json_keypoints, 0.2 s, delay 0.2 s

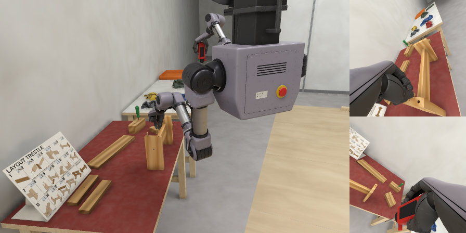R 718 -116 633, 14 -5 -99, 68 74 6, 32, tips -6 20 121, 22 63 123, 5 71 125, -14 78 122, -32 65 110. L 477 274 273, 5 7 -100, -99 -11 -6, 0, tips 16 -41 124, 21 -54 125, 5 -54 126, -12 -42 58, -27 -39 53. Base. Camera -776 603 801, 89 -30 -34, -34 -94 -6
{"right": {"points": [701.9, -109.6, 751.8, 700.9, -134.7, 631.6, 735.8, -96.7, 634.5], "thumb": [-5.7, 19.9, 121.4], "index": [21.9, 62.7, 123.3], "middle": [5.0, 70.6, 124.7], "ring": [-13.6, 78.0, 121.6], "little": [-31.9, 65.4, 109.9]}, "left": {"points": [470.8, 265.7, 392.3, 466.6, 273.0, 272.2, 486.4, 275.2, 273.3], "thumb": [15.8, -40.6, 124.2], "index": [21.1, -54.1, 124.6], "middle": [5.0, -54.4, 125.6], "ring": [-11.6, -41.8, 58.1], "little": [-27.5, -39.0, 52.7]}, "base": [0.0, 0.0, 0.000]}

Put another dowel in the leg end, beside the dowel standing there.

{"right": {"points": [701.7, -109.5, 752.8, 705.9, -129.2, 633.1, 730.7, -102.2, 635.1], "thumb": [11.9, 66.3, 105.2], "index": [19.9, 40.1, 112.6], "middle": [5.0, 53.7, 118.6], "ring": [-10.5, 70.0, 119.6], "little": [-28.9, 65.4, 110.0]}, "left": {"points": [461.3, 271.0, 375.2, 457.9, 277.7, 255.1, 477.7, 279.9, 256.3], "thumb": [15.9, -46.9, 122.0], "index": [21.0, -51.9, 123.8], "middle": [5.0, -50.1, 123.5], "ring": [-11.7, -41.7, 58.2], "little": [-27.7, -38.9, 52.7]}}
